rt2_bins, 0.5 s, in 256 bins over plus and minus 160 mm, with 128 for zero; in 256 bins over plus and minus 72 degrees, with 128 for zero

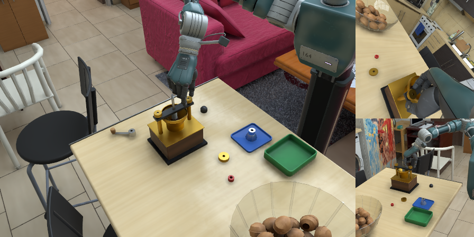R 513 -176 170, -1 -1 -100, 90 43 -1, 20, tips 17 22 124, 16 71 125, 6 43 70, -10 40 62, -22 40 55. Camera 1013 424 796, -45 -59 -67, -76 65 -7

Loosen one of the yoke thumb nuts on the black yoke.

0 127 128 130 128 127 37 199 128 128 128 127 129 128 128 129 130 128 128 129 128 127 131
